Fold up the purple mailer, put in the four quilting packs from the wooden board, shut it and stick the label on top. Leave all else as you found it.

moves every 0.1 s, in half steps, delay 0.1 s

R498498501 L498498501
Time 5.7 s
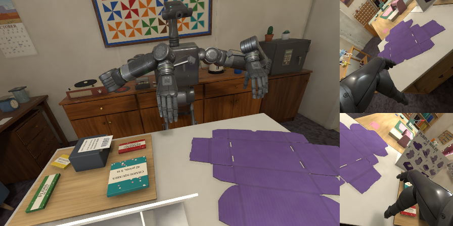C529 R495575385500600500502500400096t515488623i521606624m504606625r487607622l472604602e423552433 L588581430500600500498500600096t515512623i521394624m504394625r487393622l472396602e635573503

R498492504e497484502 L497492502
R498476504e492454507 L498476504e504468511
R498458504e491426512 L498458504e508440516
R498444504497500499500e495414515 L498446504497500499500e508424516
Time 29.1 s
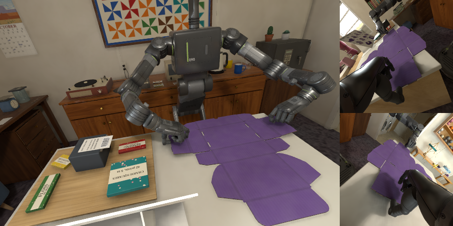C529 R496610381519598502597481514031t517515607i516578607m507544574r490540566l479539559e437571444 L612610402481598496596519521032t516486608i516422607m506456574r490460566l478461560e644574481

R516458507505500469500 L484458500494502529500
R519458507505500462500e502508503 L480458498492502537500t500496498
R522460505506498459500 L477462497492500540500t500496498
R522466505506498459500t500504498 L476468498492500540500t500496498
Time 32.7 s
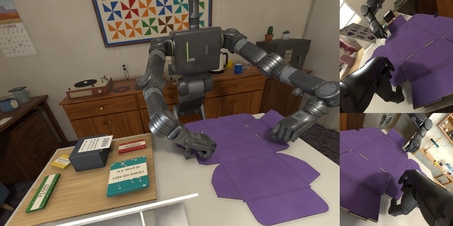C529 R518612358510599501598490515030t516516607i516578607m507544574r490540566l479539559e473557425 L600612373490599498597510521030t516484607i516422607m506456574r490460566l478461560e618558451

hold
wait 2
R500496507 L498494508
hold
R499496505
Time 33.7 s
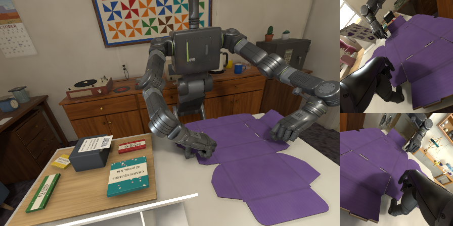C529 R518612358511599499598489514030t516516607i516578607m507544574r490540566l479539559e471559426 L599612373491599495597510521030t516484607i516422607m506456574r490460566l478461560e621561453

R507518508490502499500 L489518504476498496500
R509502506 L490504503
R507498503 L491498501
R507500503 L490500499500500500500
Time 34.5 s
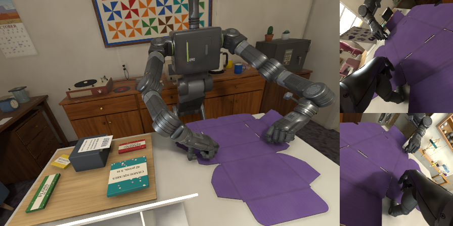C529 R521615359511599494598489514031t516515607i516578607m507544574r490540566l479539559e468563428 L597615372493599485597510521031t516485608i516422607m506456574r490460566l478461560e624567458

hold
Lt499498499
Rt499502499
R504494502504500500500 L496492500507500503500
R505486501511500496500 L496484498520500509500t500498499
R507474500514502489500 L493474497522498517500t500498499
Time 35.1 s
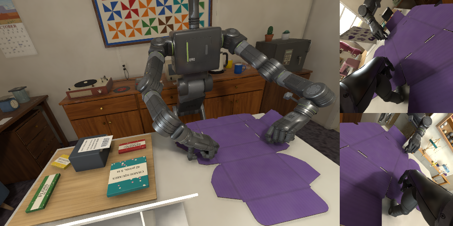C529 R521614359511599496598489513031t516515607i516578607m507544574r490540566l479539559e470561426 L597615373492599488597511521030t515485607i516422607m506456574r490460566l478461560e622564455

R508464502510506482500t500502499 L490464499512496523500
R509458504506508475500 L488460500499494526500
R513458506503506470500t500504498 L487458501493494530500t500497498
R516462507503506466500 L485462502492494533500
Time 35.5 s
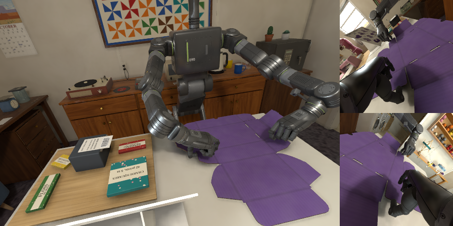C529 R522608359524597502597475508031t516515607i516578607m507544574r490540566l479539559e469561427 L596608372477597494594524525030t516485607i516422607m506456574r490460566l478461560e621561454

R519466507502508464500e482520509 L482466501490492534500t500497499
R519472507503508463500 L481472500488492535500t501498499
R519478507503506463500 L481478500488494535500
R518482506502504464500t501500500 L481480500489496537500
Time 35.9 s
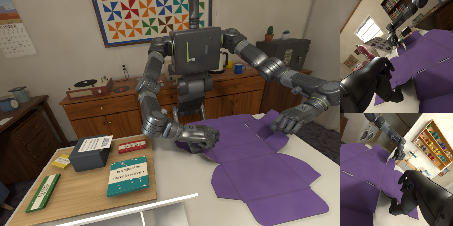C529 R524601359544590501590456504028t515518606i516578607m507544574r490540566l479539559e465564428 L593601371459590486586543527028t515482606i516422607m506456574r490460566l478461560e623565456

R516484507502504464500t501499500 L481484500488496535500
R519488507502504464500t501498500 L479488501488496535500t501501500
R524492509501502462500t501497501 L475492501488498535500t501502501
R531500509499502468500 L467502499490500530500t501503501
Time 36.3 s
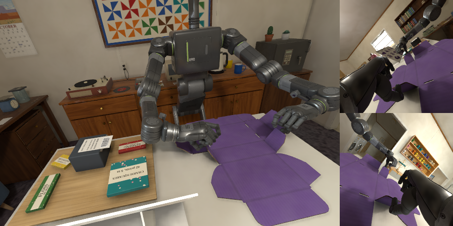C529 R528597360564576500576436500027t515519606i516578607m507544574r490540566l479539559e466569431 L590597370439576478572565526026t516481606i516422607m506456574r490460566l478461560e622569458

R539512511500500477500t501496501 L458514497494500520500t501504501
R547522512t501494501 L450522495497500511500t501507501
R553510510 L450508491
R551508511499500503500 L449506493501500497500t500502500
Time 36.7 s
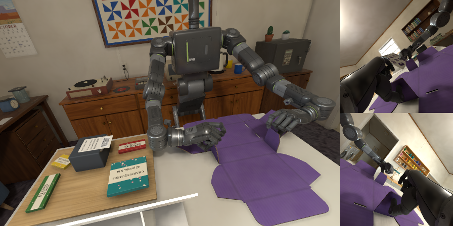C529 R537598361576565500565424500030t516515607i516578607m507544574r490540566l479539559e473572432 L581598369429565474561576522030t517484607i516422607m506456574r490460566l478461560e615572457

R549514512500500507500 L450514495502500492500
R544522511501500509500 L456524496504500491500
R538532510501500509500 L462532495504500491500
R527528507500500507500 L472528496t500500499
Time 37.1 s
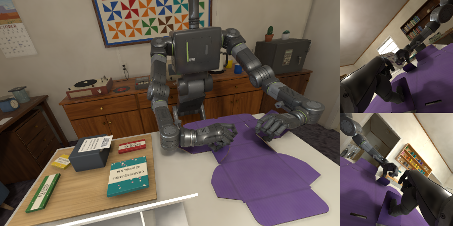C529 R546602363573568501568427500031t516515607i516578607m507544574r490540566l479539559e478573432 L572602367432569476565572524031t516485607i516422607m506456574r490460566l478461560e610573455

L486514499500500496500t500499499
L495504503
Rt500500499
R499500503
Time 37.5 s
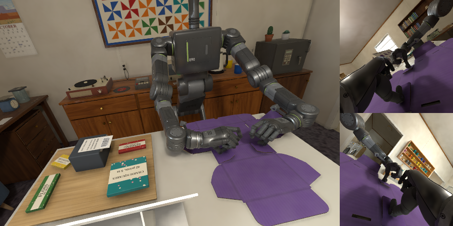C529 R549605363571570500570429501031t516515607i516578607m507544574r490540566l479539559e480572432 L569605367434571476567570524030t516484607i516422607m506456574r490460566l478461560e609572455

Rt500501499
R500498504500500500500
R500498504
Rt500499500
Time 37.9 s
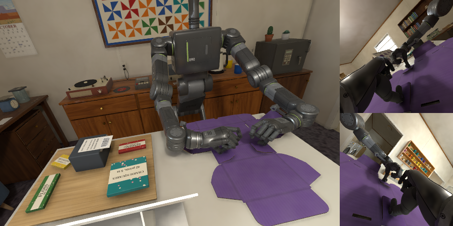C529 R549605363571571500571429500029t516517607i516578607m507544574r490540566l479539559e480573432 L569605367434571476567570524029t516484607i516422607m506456574r490460566l478461560e609572455

hold
Lt499500500
R497490502 L500490504
R491472501499502503500 L508474505502500499500
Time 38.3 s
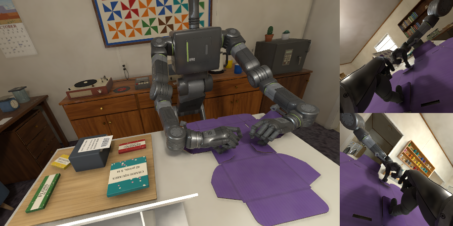C529 R549605363571571500571429500030t516516607i516578607m507544574r490540566l479539559e480573432 L569605367434571476567570524029t516484607i516422607m506456574r490460566l478461560e609572455

R483456499500502507500 L515456505502500496500e529500513
R473446498499500514500 L523444507504500488500
R470442497500500519500e458476488 L528440508506500482500t501500500
R470440497501500521500 L530440507506500480500
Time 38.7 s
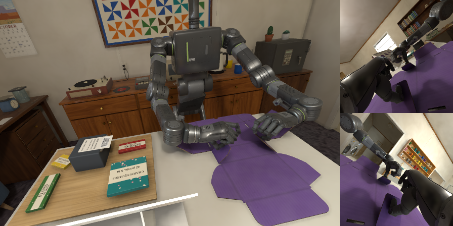C529 R546599362567574500574433500030t516516607i516578607m507544574r490540566l479539559e474573432 L572599367437575478570567525029t515484607i516422607m506456574r490460566l478461560e614573457

R476450503500498523500 L534448517506494482500
R490476518499496529500 L535464539503484493500
R501494529496494533500 L542478561500476500500
R506502536497492534500 L544482574498472504500
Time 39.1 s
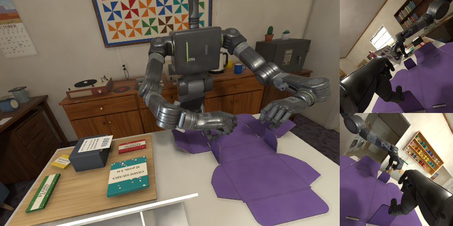C529 R540591364551586501586449502030t516516607i516578607m507544574r490540566l479539559e465568430 L580589372447582477575558533029t516484607i516422607m506456574r490460566l478461560e627577467

R507502538497492534500 L544482576497472507500
R504506537497492534500 L541482576497472507500
R503506536497492534500 L537486576497472507500
R505506535497492534500 L527496584496472505500
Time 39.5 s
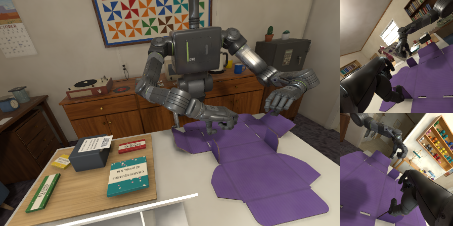C529 R541592370531595501595469507030t516516607i516578607m507544574r490540566l479539559e464566430 L588586385450580466566560545029t516484607i516422607m506456574r490460566l478461560e637583483

R506504536498492536500 L515508591496472505500
R507506538498492536500 L510512594497472502500
R507514538498492532500 L511512596497470502500
R509542539498496520500e501506502 L510512594495470503500
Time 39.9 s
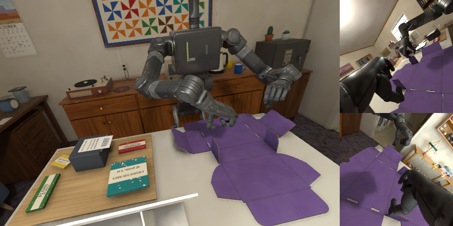C529 R541594378504600500599496513030t516516607i516578607m507544574r490540566l479539559e466561427 L594587404458578453552563557029t516484607i516422607m506456574r490460566l478461560e646587514

R514566538 L508514595496472505500
R514578538500500500500 L507512594496472505500
R513572534 L499520587497472502500
R508560521 L471544571495472503500
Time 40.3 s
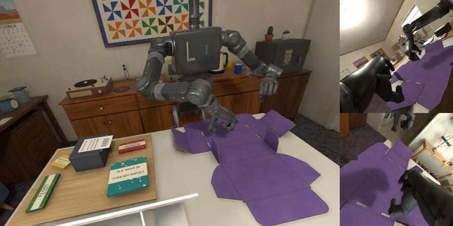C529 R544607385498600500599502514030t516516607i516578607m507544574r490540566l479539559e465568430 L596590423466575442538567564029t516484607i516422607m506456574r490460566l478461560e644587540

R502542508 L447568555495472503500
R498526501 L433580548494472501500
R497516499 L429572538496476500500
R497512499 L424554513497486499500e365534535
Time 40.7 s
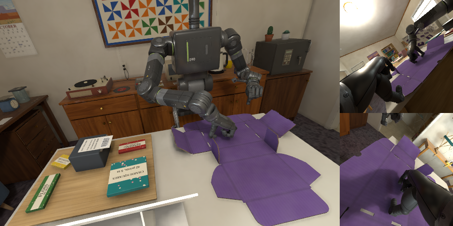C529 R545615387498600500599502514030t516516607i516578607m507544574r490540566l479539559e466571432 L587603434477571434523570567029t516484607i516422607m506456574r490460566l478461560e616598558

R497514499i500500501 L421538489500492500500e381534500
L422528475e396530483
L422528475501498502500e404524481
L422526475500498500500e410516482
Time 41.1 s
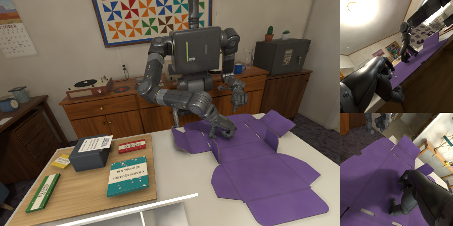C529 R545615387499600499599501514030t516516607i516578607m507544574r490540566l479539559e466571432 L573610433481571432520571568029t516484607i516422607m506456574r490460566l478461560e598603558

L432522469
L465510446500498500500
R499516498i500500502 L497502437
L508498455
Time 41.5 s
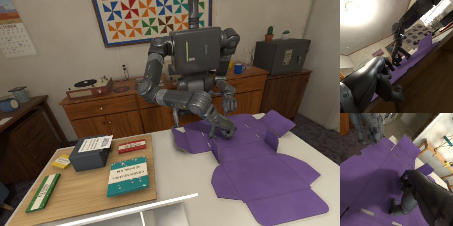C529 R545615387499600499599501514030t516516607i516578607m507544574r490540566l479539559e466571432 L560614425482570431518571568029t516484607i516422607m506456574r490460566l478461560e583607548

L506498482
R497516499
Rt499500500i499501502
hold
hold
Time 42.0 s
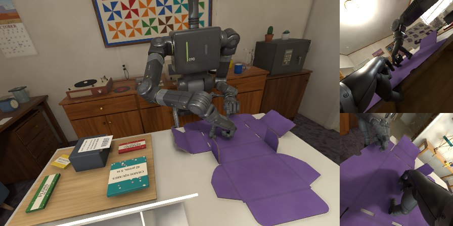C529 R545615387499600499599501514030t516516607i516577607m507544574r490540566l479539559e466571432 L561614421482571431518571568029t516484607i516422607m506456574r490460566l478461560e583608546

L502500496
L503502493
L505504492
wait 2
L501500497
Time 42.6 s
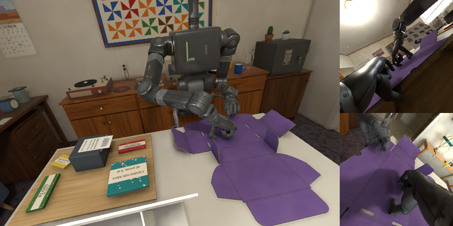C529 R545615387499600499599501514030t516516607i516577607m507544574r490540566l479539559e466571432 L561614420482571431518571568029t516484607i516422607m506456574r490460566l478461560e583608545

hold
Rt500501500
Ri499502502 L500490496
L500476493
L501462490
L503452489e495506480
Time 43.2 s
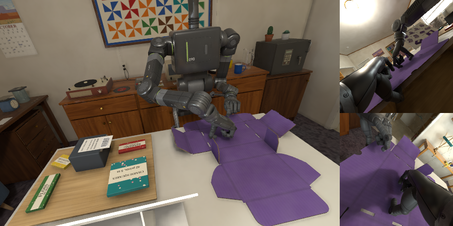C529 R545615387499600499599501514029t516517607i516577607m507544574r490540566l479539559e466571432 L561611420482571432518571568030t516484607i516422607m506456574r490460566l478461560e582608545

L504448484e507508470
Rt499499500i499502503 L504448476t499498499e515510458
L505454466e517510450
L507458461e523510442
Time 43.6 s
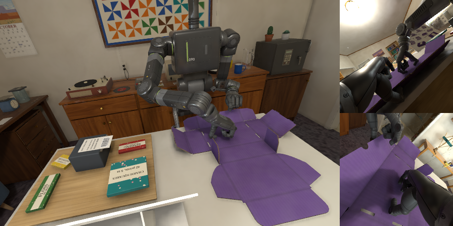C529 R545615387500600499599500514029t516516607i516577607m507544574r490540566l479539559e466571432 L562601416482571431518571568031t516486608i516422607m506456574r490460566l478461560e584610537

L507466454t499497498e527510437
L508474448e532506434
L510486443508500498500t499497498e540504422
L511496437514500496500t499497498e549498412
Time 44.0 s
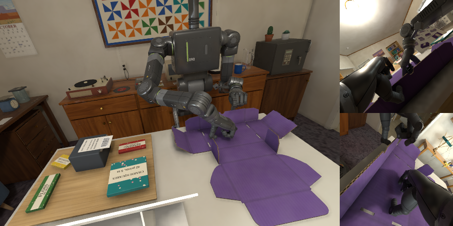C529 R545615387500600499599500514029t515516607i516578607m507544574r490540566l479539559e466571432 L563596406482572433518570569029t516484607i516422607m506456574r490460566l478461560e590612524

Ri499503502 L511510437522500494500e550492409
Rt500499500 L510520440526500493500e546486409
L509528445530500491500t498500499e543482416
L506534456528500492500t498501500e540480427
